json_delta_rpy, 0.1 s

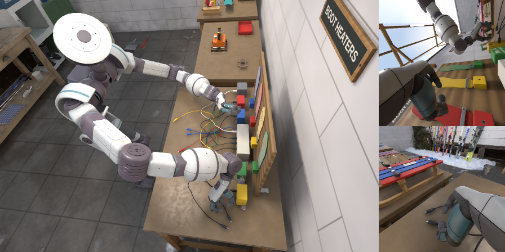R 813 -518 49, 34 -38 -86, -87 -47 -14, 10, tips 24 37 133, 26 80 135, 9 54 93. L 878 -45 256, 93 -35 -6, 26 78 -57, 11, tips 24 -36 133, 26 -80 136, 9 -54 93. Base. Camera 802 -835 1127, -17 60 -78, 98 14 -11

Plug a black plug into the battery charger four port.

{"right": {"position": {"x": 3.8, "y": -4.1, "z": -4.3}, "rotation": {"roll": 0.3, "pitch": -0.4, "yaw": 0.5}, "grip": 0.09}}
